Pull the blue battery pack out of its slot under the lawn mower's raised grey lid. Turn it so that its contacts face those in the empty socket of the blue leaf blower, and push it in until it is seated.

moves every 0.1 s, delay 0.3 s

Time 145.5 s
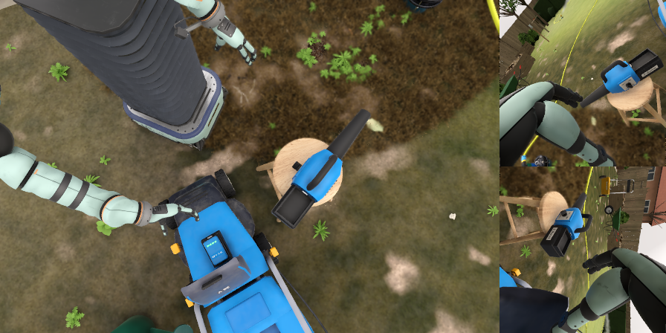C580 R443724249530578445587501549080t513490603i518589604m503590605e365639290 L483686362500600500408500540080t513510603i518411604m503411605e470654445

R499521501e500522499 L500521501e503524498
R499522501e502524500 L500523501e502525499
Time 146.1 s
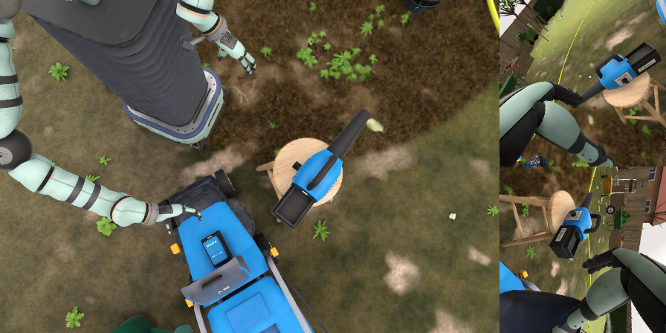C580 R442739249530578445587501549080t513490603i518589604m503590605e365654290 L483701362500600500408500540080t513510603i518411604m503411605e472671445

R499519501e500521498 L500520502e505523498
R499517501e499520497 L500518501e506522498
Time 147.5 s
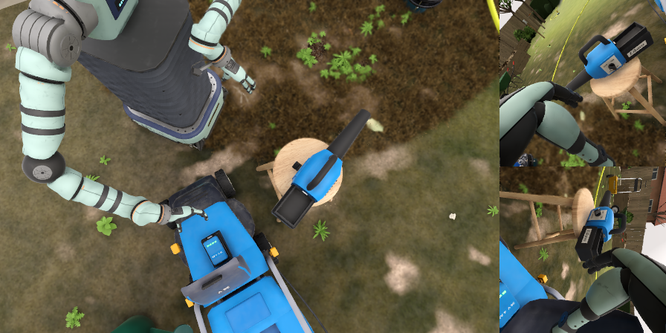C580 R442772249530578446587501549080t513490603i518589604m503590605e364685286 L483734362499600501408499540080t513510603i518411604m503411605e482706442

R499518501e500521498 L499519501e510523495
R500518501500500500500e501521498 L499519501e510523495
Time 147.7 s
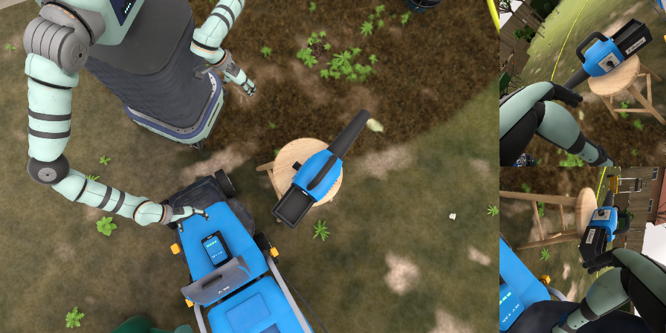C580 R442775249530578446587501549080t513490603i518589604m503590605e364688286 L483737362499600501408499540080t513510603i518411604m503411605e483709442

R499518501e500521498 L500518501e511522494
R499518501e500521498 L500518501e512522494
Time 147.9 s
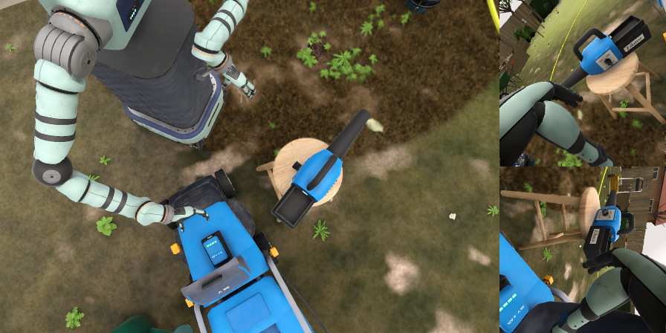C580 R442780249530578446587501549080t513490603i518589604m503590605e364692285 L483742362499600500408499540080t513510603i518411604m503411605e485714441

R500518501e501521498 L499519501e513522493
R500518500e501521497 L499518501e514522492
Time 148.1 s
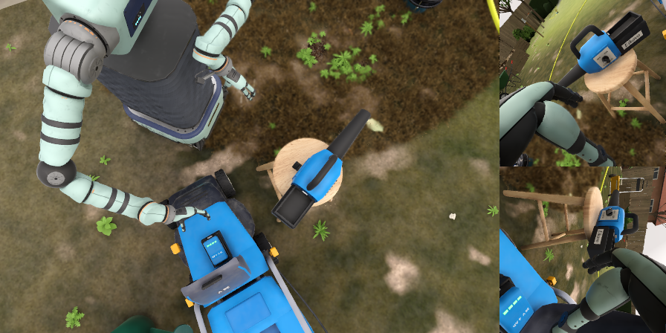C580 R442786249530579446587501549080t513490603i518589604m503590605e363699285 L483747362499600500408499540080t513510603i518411604m503411605e489721439

R500518500e501521498 L500518501e515522492
R499518501e500522498 L500519501e516521491
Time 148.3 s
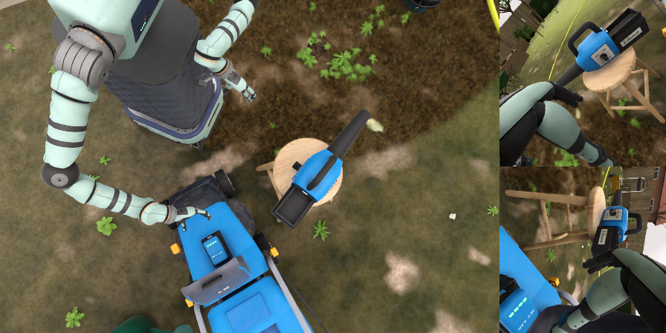C580 R442790249530579446587501549080t513490603i518589604m503590605e363703284 L483752362499600500408499540080t513510603i518411604m503411605e492726438

R500517501e500521498 L500518501e518518489
R500518501e501522498 L499518501e518518489
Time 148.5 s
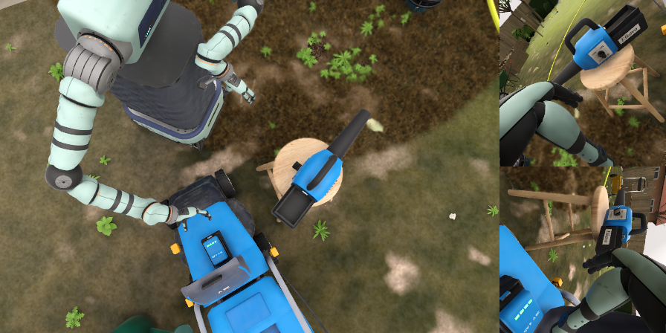C580 R442793249529579446587501549080t513490603i518589604m503590605e363705284 L483755362499600500408499540080t513510603i518411604m503411605e493728437

R500517500e501521498 L499518501e518517488
R500516500e501521498 L499517501e520514486
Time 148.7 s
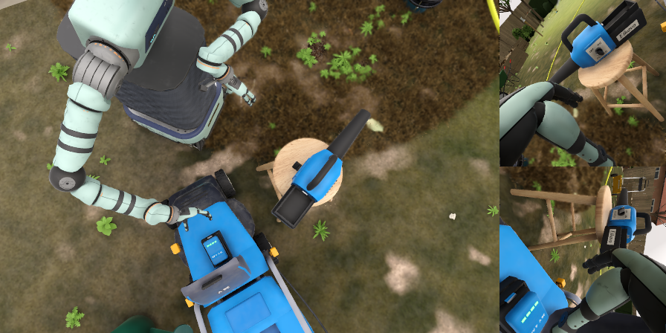C580 R442798249529579446587501549080t513490603i518589604m503590605e363710284 L483759362499600500408499540080t513510603i518411604m503411605e497733435

R500515501e500519498 L499515501e523509483
R500512501499500499500e500517498 L500512501e526502480
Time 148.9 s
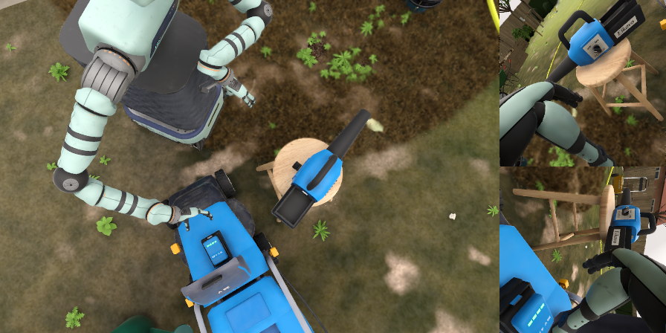C580 R442803249530579446587501549080t513490603i518589604m503590605e363716283 L483765362499600500408499540080t513510603i518411604m503411605e503738431

R500508500e500514499 L500508501500500499500e522498482
R500504500e501510499 L500504501e513498488
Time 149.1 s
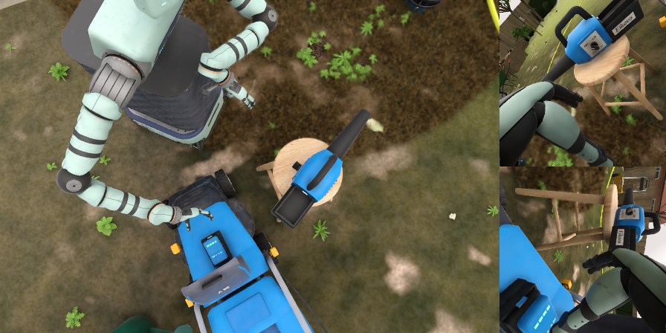C580 R442806249530579446587501549080t513490603i518589604m503590605e362718283 L483768362499600500408499540080t513510603i518411604m503411605e506740429

R500501501e501506500 Le505500495
R500499501500500499500e502504500
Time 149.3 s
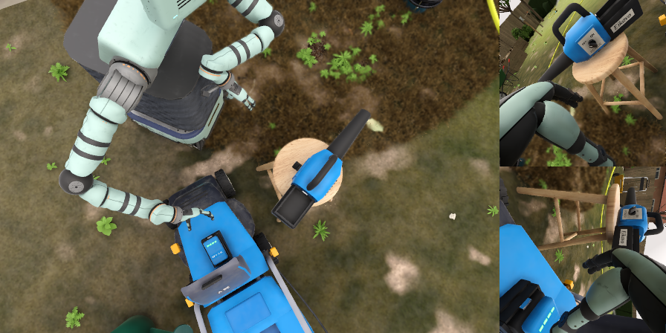C580 R442809249530578445587501549080t513490603i518589604m503590605e362722282 L483771362499600500408499540080t513510603i518411604m503411605e512740425

Re502503500
hold
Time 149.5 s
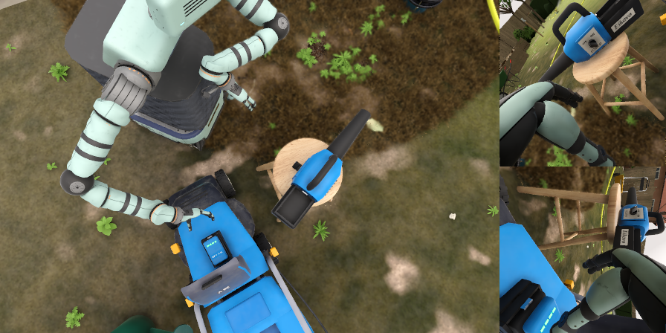C580 R443809249530578445587501549080t513490603i518589604m503590605e361724282 L484771362500600500408500540080t513510603i518411604m503411605e517737421

hold
hold
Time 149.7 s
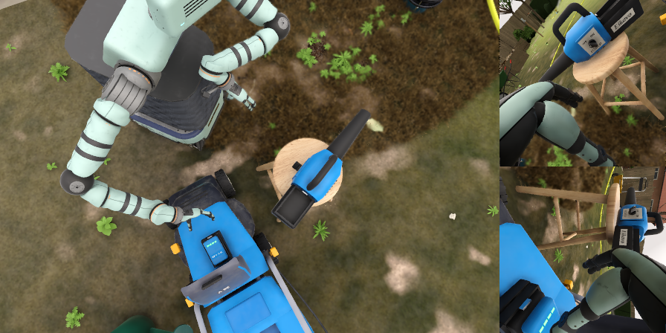C580 R443809249531578445587500549080t513490603i518589604m503590605e361724282 L483771362500600500408500540080t513510603i518411604m503411605e517737421

R503502491
R508506480
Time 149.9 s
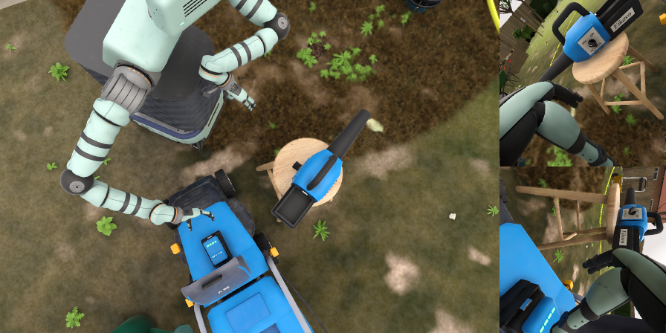C580 R443809249531578445587500549080t513490603i518589604m503590605e361724283 L483771362500600500408500540080t513510603i518411604m503411605e516738421

R512510470
R515512462
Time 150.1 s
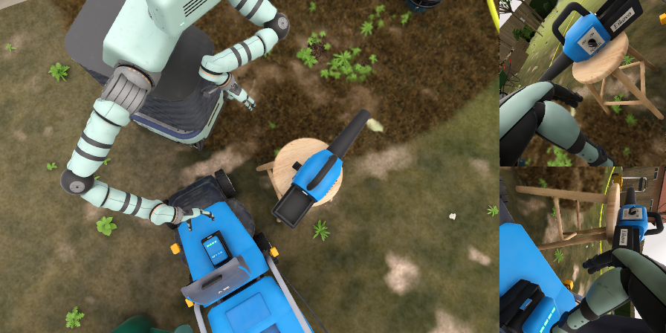C580 R443810247531578445587500549080t513490603i518589604m503590605e363724282 L483771362500600500408500540080t513510603i518411604m503411605e516738421

R517516458
R517521460t500502501i500498501m500497500 L499499501
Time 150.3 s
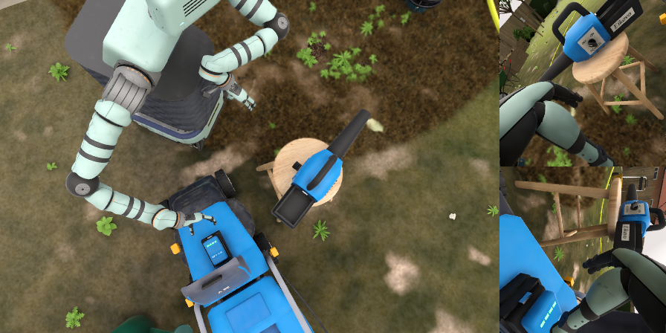C580 R446813240531578446587500549080t513490603i518589604m503590605e368727280 L483771362500600500408500540080t513510603i518411604m503411605e516738421

R513526471t500508501i500492501m500492500
R509529482t500511501i500489501m500488500
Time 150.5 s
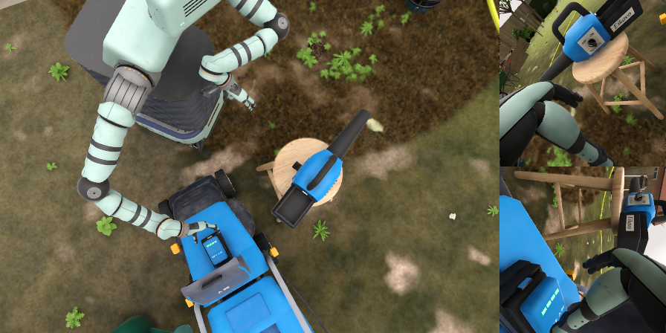C580 R449815233531578446587500549080t513490603i518589604m503590605e372729278 L483771362500600500408500540080t513510603i518411604m503411605e516738421

R506525491t500512500i500488500m500488500
R503518496t500506501i500498500m500499500
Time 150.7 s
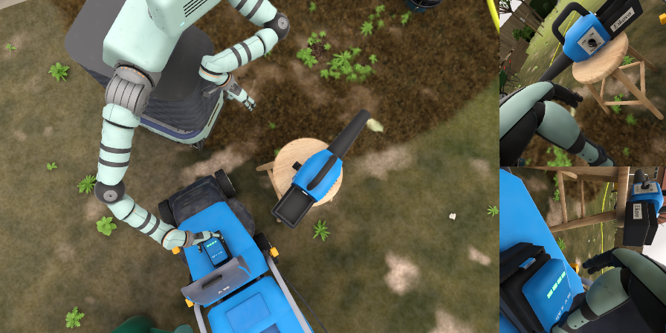C580 R453822223531578446587500549080t513492604i518586605m503587605e386738277 L483771362500600500408500540080t513510603i518411604m503411605e516738421

R500509499t501520500i500489501m500496500
Rt503537496i499477500m500490500
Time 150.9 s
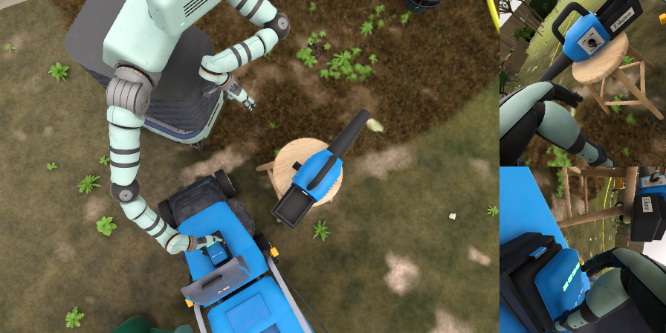C580 R455827221531578446587499549069t513498605i518580606m503580605e391741277 L483771362500600500408500540080t513510603i518411604m503411605e516738421

Rt504547489i499468497m500484498
R500500502i499468497
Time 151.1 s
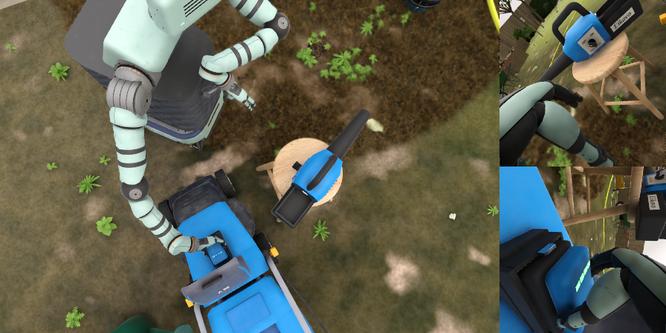C580 R455831220531578445587500549065t512501605i518579605m503579605e399746279 L483771362500600500408500540080t513510603i518411604m503411605e516738421

Rt505547487i500467495m500483498
hold
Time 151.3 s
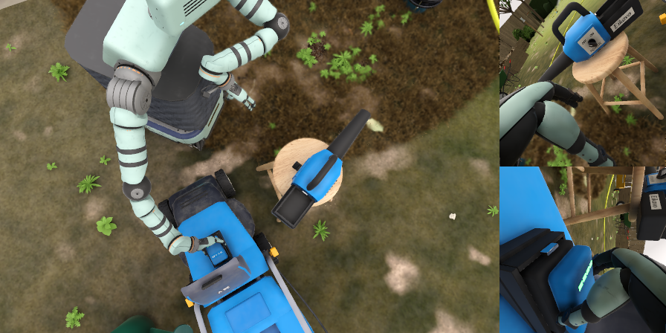C580 R455831220531578445587500549062t512503605i517578606m503578605e399746279 L483771362500600500408500540080t513510603i518411604m503411605e516738421

R500498502i500467495
R500494502
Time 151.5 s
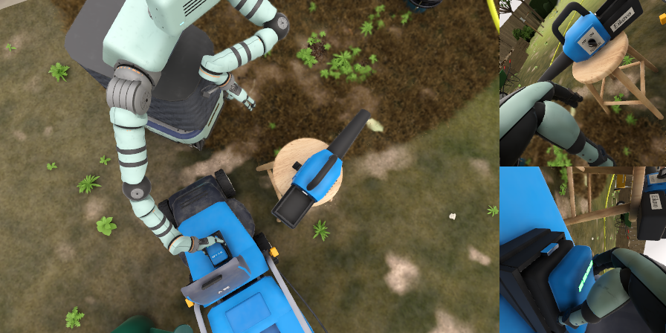C580 R455831220531578445587500549062t512503605i517578606m503578605e399746279 L483771362500600500408500540080t513510603i518411604m503411605e516738421

R500489502
R499484502t504543490i499471497m501485498
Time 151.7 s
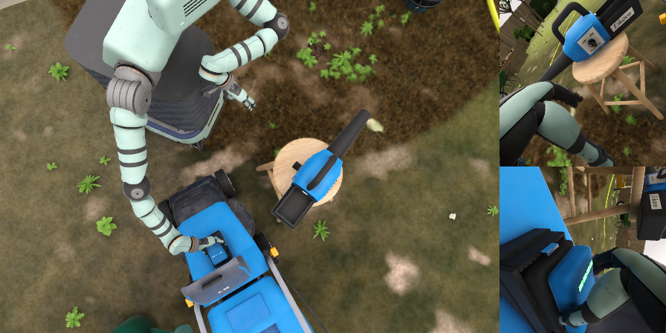C580 R455831220531578445587500549061t512503605i518577605m503578605e399746279 L483771362500600500408500540080t513510603i518411604m503411605e516738421

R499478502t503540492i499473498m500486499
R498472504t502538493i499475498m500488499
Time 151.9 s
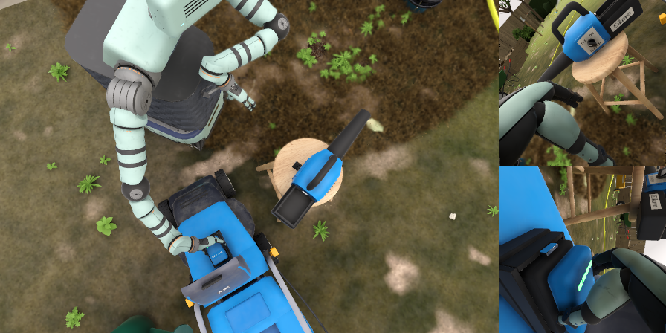C580 R455830220531578446587500549061t513503605i518577605m503578605e397745279 L483772362500600501408499540080t513510603i518411604m503411605e516738421

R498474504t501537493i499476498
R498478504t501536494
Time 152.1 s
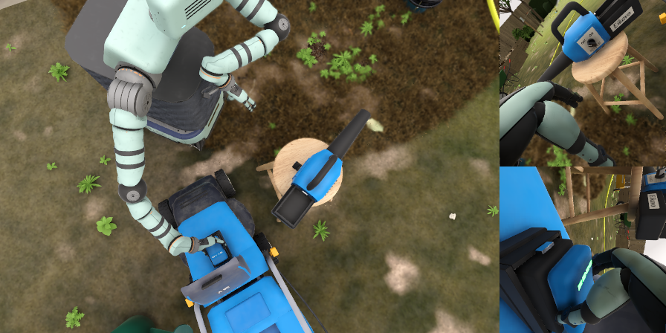C580 R455827220531578445587500549062t514503605i518577605m504578605e393742277 L484771362500600500408500540080t513510603i518411604m503411605e517737421

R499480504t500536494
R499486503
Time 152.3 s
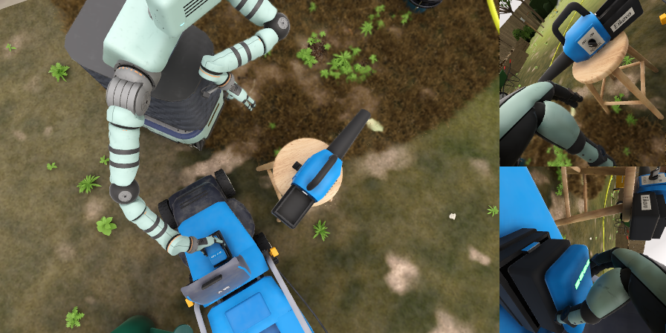C580 R455821221530578445587500549062t515503605i519577605m504578605e389737276 L483771362500600500408500540080t513510603i518411604m503411605e516738421

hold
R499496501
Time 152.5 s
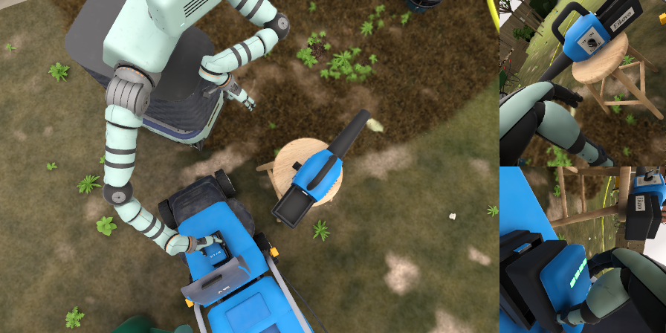C580 R455818221530578445587500549062t515503605i518577605m504578605e386734275 L483771362500600501408500540080t513510603i518411604m503411605e516738421

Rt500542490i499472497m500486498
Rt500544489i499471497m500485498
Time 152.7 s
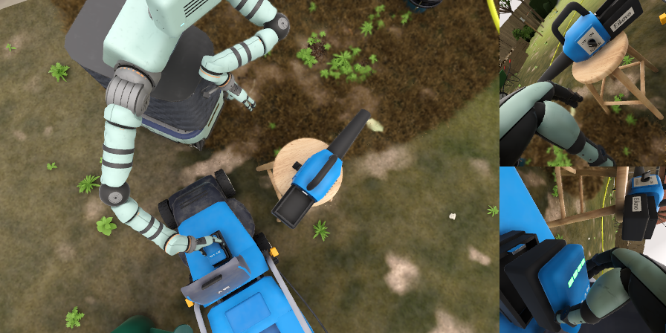C580 R455817221530578445587500549062t515503605i518577605m504578605e386733275 L483771362500600500408500540080t513510603i518411604m503411605e516738421

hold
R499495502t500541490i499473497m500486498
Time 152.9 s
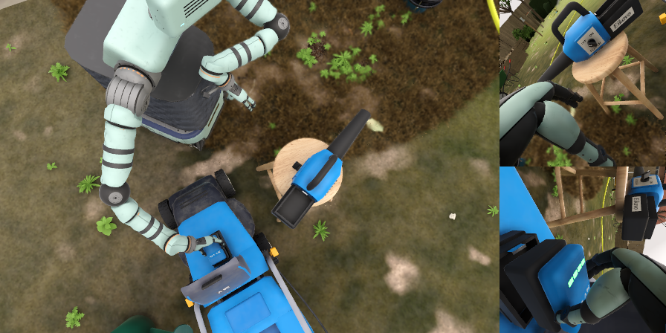C580 R455817221531578445587500549062t515503605i518577605m504578605e386733275 L483771362500600501408500540080t513510603i518411604m503411605e516738421

R499494502t500539492i499474498m500487499
R499494502t500537493i499476498m500488499
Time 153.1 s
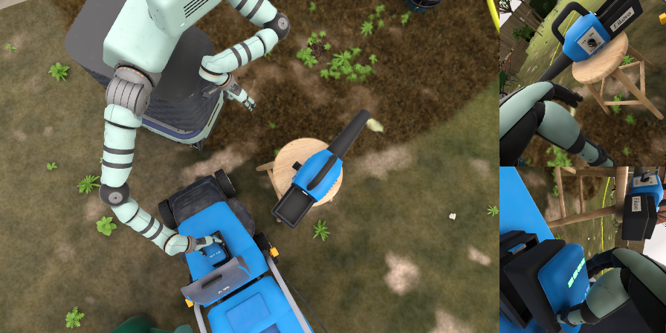C580 R455817221531578445587500549061t515503605i519577605m504578605e386733275 L483771362500600501408500540080t513510603i518411604m503411605e516738421

Rt499534494i499477499m500489499
Rt499533495i498478499
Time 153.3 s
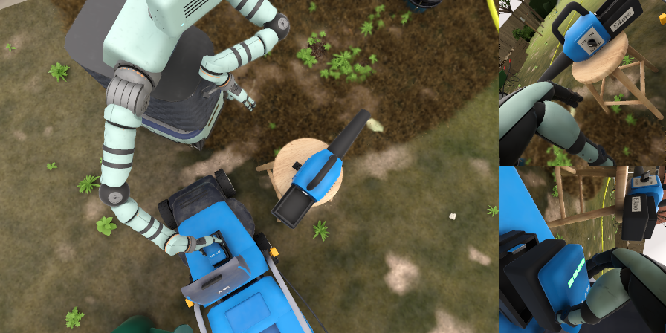C580 R455817221531578445587500549061t515503605i519577605m504578605e386733274 L483771362500600501408500540080t513510603i518411604m503411605e516738421

Rt499532495i498479499m499490499
R500496500
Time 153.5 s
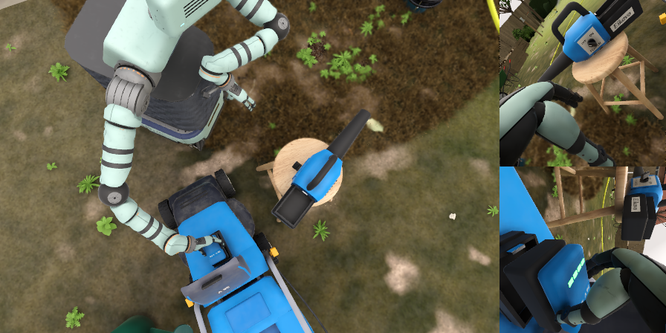C580 R454817221531578445587500549062t515503605i519577605m504578605e386733274 L483771362500600500408500540080t513510603i518411604m503411605e516738421

R502499495502500501500
R503501492503499501500
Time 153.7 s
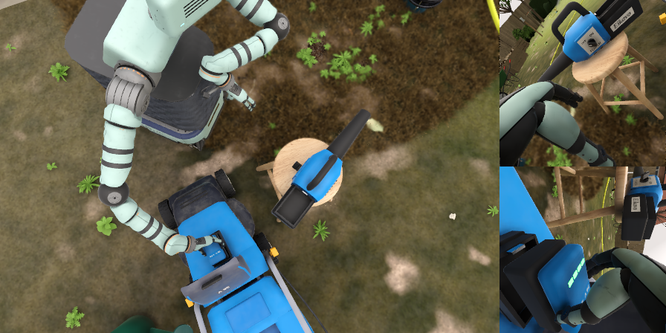C580 R454817221531578445587500549062t514503605i519577606m504578605e386733274 L483771362500600501408500540080t513510603i518411604m503411605e516738421

R501501496501499499500
R497501502499500496500
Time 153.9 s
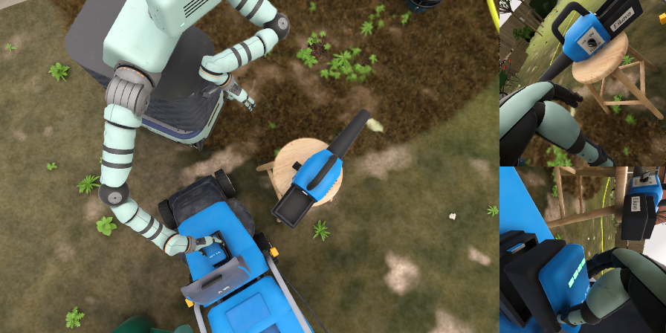C580 R455817221530578446587500549062t514503605i518578605m503578605e386733274 L483771362500600500408500540080t513510603i518411604m503411605e516738421

R495501505499500495500
R496501505499501495500
